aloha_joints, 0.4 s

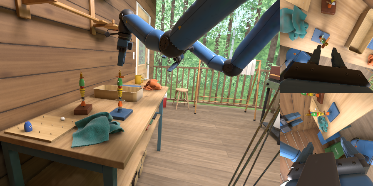R joints 9 24 99 56 -108 21, 581 -122 307, 17 77 -62, 0 -63 -78, 94. L joints -8 47 75 0 -107 -132, 711 129 311, 25 -3 -97, 62 -76 19, 36. Torso joints 801. Base. Camera 57 675 348, 66 -71 -24, -73 -69 2
[-0.137, 0.814, 1.305, -0.003, -1.859, -2.309, 0.39, 0.165, 0.426, 1.733, 0.969, -1.881, 0.370, 1.00, 0.801, 0.000, 0.000, 0.000]

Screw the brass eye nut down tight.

[-0.138, 0.557, 1.859, -0.005, -1.947, -2.309, 0.39, 0.165, 0.426, 1.732, 0.968, -1.880, 0.370, 1.00, 0.801, 0.000, 0.000, 0.000]
